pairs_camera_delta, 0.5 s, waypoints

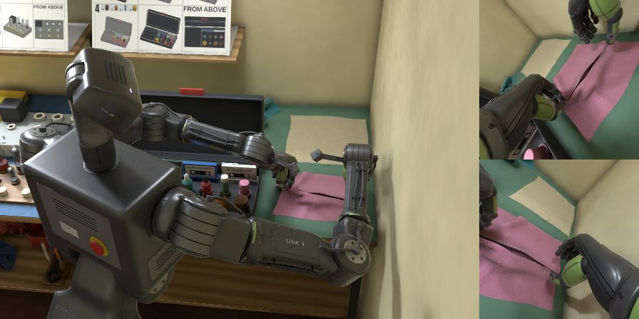R 303 76 1598, 4 77 64, 24 -63 74, 39, tips 14 20 124, 21 74 125, 4 74 125, -12 74 122, -28 76 109. L 128 75 1631, 5 76 64, -61 53 -58, 0, tips 17 -44 122, 21 -57 125, 4 -56 125, -13 -52 121, -28 -54 109. Base. Camera 1953, -4 -77 -63

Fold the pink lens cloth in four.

R: position x=+0 y=+13 z=+5 rotation rx=-0.5 ry=-0.8 rz=-0.6 grip=+13 thumb thumb_x=+0 thumb_y=-6 thumb_z=+0 index index_x=+0 index_y=+6 index_z=+0 middle middle_x=+0 middle_y=+6 middle_z=+0 ring ring_x=+0 ring_y=+6 ring_z=+0 little little_x=+0 little_y=+6 little_z=+0 | L: position x=+0 y=+0 z=+0 thumb thumb_x=+1 thumb_y=-14 thumb_z=-6 index index_x=-1 index_y=+10 index_z=-4 middle middle_x=+1 middle_y=+4 middle_z=-2 ring ring_x=+0 ring_y=+0 ring_z=+0 little little_x=+0 little_y=+0 little_z=+0 | base forward=+0 left=+0 turn_left=+0.0
